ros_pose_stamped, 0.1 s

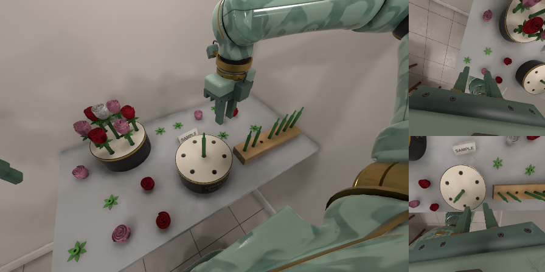R 400 -230 238, 1 2 -100, 19 -98 -2, 28. L 410 210 274, 6 1 -100, 13 -99 0, 34. Base. Camera 160 -37 509, 57 -31 -76, -48 -88 0
right_pose: {position: {x: 0.3999, y: -0.2298, z: 0.2384}, orientation: {x: -0.995, y: -0.098, z: -0.008, w: 0.009}}
right_gripper: {position: 0.0277}
left_pose: {position: {x: 0.4102, y: 0.2097, z: 0.2742}, orientation: {x: -0.997, y: -0.064, z: -0.032, w: 0.003}}
left_gripper: {position: 0.0344}
base: {forward: 0.0000, left: 0.0000, turn_left: 0.000}

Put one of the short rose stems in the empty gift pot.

right_pose: {position: {x: 0.3952, y: -0.2874, z: 0.2299}, orientation: {x: -0.994, y: -0.106, z: -0.007, w: 0.009}}
left_pose: {position: {x: 0.4102, y: 0.2096, z: 0.2743}, orientation: {x: -0.997, y: -0.064, z: -0.032, w: 0.004}}
base: {forward: 0.0002, left: -0.0001, turn_left: 0.000}
